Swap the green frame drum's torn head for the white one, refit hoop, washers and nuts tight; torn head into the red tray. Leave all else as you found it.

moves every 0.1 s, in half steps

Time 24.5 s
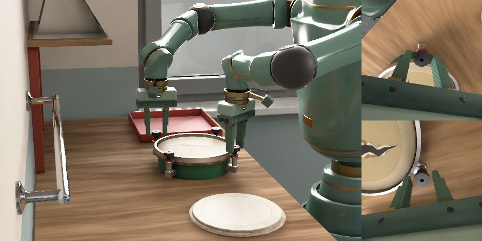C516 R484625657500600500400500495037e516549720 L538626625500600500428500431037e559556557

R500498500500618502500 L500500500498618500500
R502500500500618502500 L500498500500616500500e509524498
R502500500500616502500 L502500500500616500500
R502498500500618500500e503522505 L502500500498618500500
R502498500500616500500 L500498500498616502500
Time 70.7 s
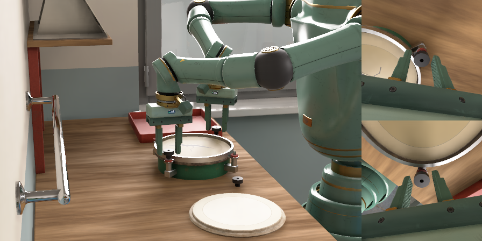C516 R527624667501600500409500541037e517547736 L494625615499600500401499483038e551560572

R502500500500610502500 L502500500500618500500
R502500500500610502500 L502498500498616500500
R502500500500608500500 L502498500498616500500
R500500500500610500500 L500500500500618500500
R500500500502610502500 L500500500500618500500
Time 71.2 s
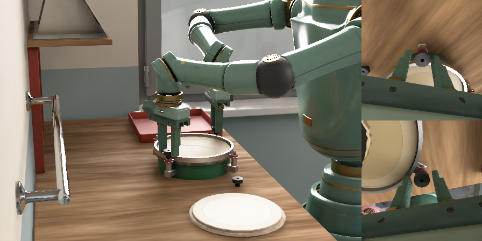C516 R527624667500600500490500600037e519556739 L494625615500600500442500582038e552565573

R502500500502610500500 L502498500500616502500
R502500500500610500500 L502500500500616502500
R500500500500610502500 L500500498500618500500
R502500500500610502500 L500500500498618500500e502506502
R502500500500608500500 L500498500498616502500
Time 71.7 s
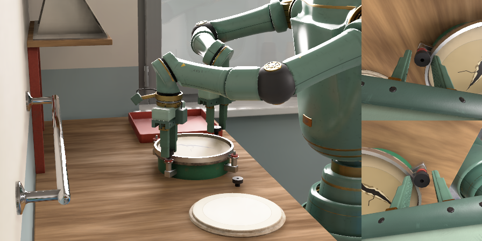C516 R527624667500600500582500558037e521566740 L494625615500600500548500588038e553569574

R502500500502602500500 L502498500500608500500
R500500500502564500500 L502500500500568500500
R500498500500520500500
L500498500500502500500
R502500500
